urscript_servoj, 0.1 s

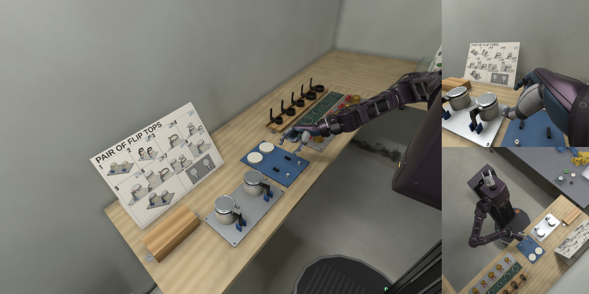R joints 28 62 -65 132 -7 -35 114, 418 -71 967, 22 71 -67, 97 -8 24, 28, tips 12 11 105, 13 68 106, 5 36 62, -8 34 55, -18 33 49. Torso joints 731. Base. Camera 150 488 1512, 56 -51 -65, -74 -66 -12
servoj([0.4972, 1.0784, -1.1370, 2.3055, -0.1210, -0.6166, 1.9952])
rq_move(165)
set_thumb([0.012, 0.011, 0.105])
set_index([0.013, 0.068, 0.106])
set_middle([0.005, 0.036, 0.062])
set_ring([-0.008, 0.034, 0.055])
set_little([-0.018, 0.033, 0.049])
set_torso([0.731])
set_base([0.000, 0.000, 0.0000])

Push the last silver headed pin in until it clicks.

halt
